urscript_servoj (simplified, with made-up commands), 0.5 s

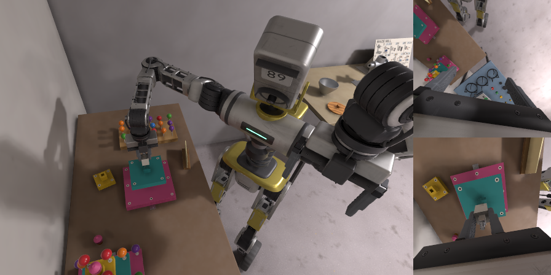R joints 107 92 -113 131 86 -87 -15, 293 -354 203, -1 0 -100, -81 59 1, 27. L joints 166 30 -130 79 148 -111 37, 345 209 606, 0 0 -100, 0 100 0, 110. Torso joints 465. Base. Camera 676 163 962, -60 -37 -71, -60 80 9
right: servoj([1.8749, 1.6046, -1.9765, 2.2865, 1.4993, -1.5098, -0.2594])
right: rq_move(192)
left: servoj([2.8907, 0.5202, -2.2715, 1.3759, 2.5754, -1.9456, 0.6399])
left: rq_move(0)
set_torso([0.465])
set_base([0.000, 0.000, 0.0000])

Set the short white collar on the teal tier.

right: servoj([1.8030, 1.5904, -2.0229, 2.2711, 1.4262, -1.4127, -0.2520])
right: rq_move(254)
